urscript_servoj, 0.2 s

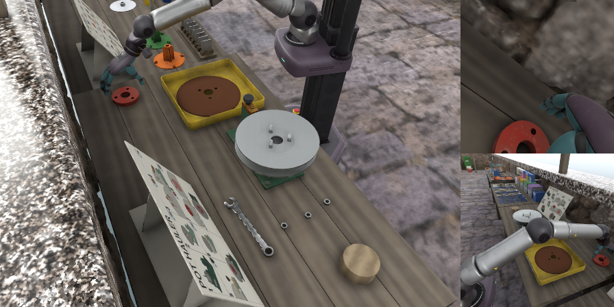R joints -11 61 4 42 -4 40 1, 802 186 835, 1 0 -100, 97 23 1, 96, tips 15 -20 119, 21 113 120, 4 114 121, -12 115 117, -28 111 97. Torso joints 536. Base. Camera 670 1350 1674, -15 -66 -73, -98 22 1
servoj([-0.1983, 1.0660, 0.0709, 0.7306, -0.0764, 0.6911, 0.0178])
rq_move(0)
set_thumb([0.015, -0.020, 0.119])
set_index([0.021, 0.113, 0.120])
set_middle([0.004, 0.114, 0.121])
set_ring([-0.012, 0.115, 0.117])
set_little([-0.028, 0.111, 0.097])
set_torso([0.536])
set_base([0.000, 0.000, 0.0000])

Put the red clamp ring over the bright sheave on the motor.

servoj([-0.1975, 1.0624, 0.0712, 0.7351, -0.0762, 0.6900, 0.0173])
rq_move(1)
set_little([-0.028, 0.112, 0.097])
